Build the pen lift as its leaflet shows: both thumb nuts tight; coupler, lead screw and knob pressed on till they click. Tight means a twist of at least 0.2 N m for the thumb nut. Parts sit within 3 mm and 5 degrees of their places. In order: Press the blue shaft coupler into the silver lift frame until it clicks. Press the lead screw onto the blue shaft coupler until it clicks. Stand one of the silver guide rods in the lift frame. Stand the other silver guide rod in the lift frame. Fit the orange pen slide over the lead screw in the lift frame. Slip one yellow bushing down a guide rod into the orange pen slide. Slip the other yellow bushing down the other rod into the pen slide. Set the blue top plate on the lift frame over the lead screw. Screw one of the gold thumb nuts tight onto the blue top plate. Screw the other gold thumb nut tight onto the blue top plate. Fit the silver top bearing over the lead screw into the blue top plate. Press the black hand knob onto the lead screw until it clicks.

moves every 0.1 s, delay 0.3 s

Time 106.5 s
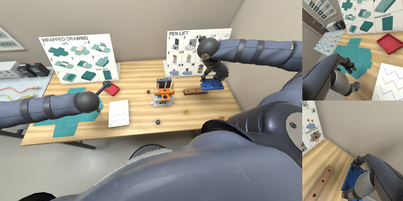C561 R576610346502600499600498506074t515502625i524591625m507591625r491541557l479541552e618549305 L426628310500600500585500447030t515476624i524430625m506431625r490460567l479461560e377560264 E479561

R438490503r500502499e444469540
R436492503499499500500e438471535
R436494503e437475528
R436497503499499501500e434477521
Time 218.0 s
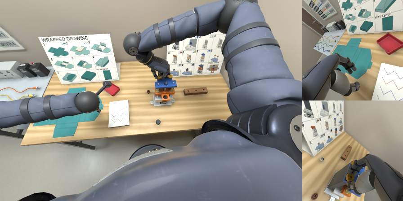C561 R511608348503600501599497510016t514530625i525560626m506561625r490542556l478542551e557538340 L427628310500600500585500447030t515476624i524430625m506431625r490460567l479461560e377560264 E479561

R501500500500554501500
R501500500500554501500
R501500500500554501500e534501493
R501500500500554501500
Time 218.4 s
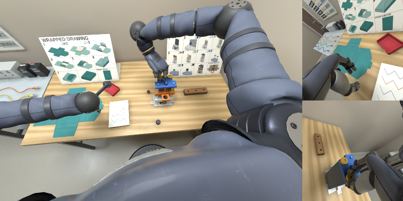C561 R510609347503600498568497427016t514530625i525561626m506561625r490543556l478542551e560542340 L427628310500600500585500447030t515476624i524430625m506431625r490460567l479461560e378560263 E479561

R501500500500553500500
R501500500500553501500
R501500500501554501500
R501500500501554501500
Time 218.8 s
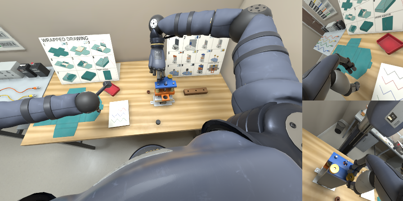C561 R510609347500600497492497400016t514530625i525561626m506561625r490543556l478542551e574544337 L427628310500600500585500447030t515476624i524430625m506431625r490460567l479461560e377560263 E479561

R501500500501554501500e541494473
R500500500501549501500t506522492i496486495m500490495
R501500500501542501500
R501500500501536501500
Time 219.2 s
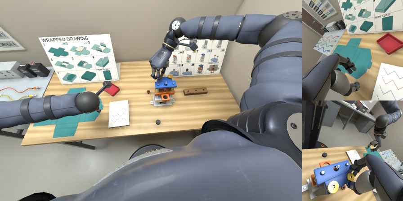C561 R510609348499600498422497437016t514530624i525561626m506561625r490543556l478542551e594544329 L427628310500600500585500447030t515476624i524430625m506431625r490460567l479461560e377560264 E479561

R500499500501522501500
hold
Rt503522493m500491496
R500499500500500500500
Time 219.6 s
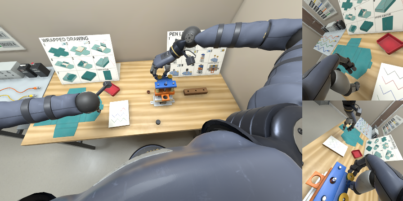C561 R510609348498600499400498499016t516530624i524562626m506561625r490543556l478542551e605541320 L427629310500600500585500447030t515476624i524430625m506431625r490460567l479461560e377560264 E479561

hold
Rt501517495i498489496m500493497
Rt501506499i499496499m500498499
Rt500499500i500501500m500501500
R500500500500499500500t500498500i500502500m500502500
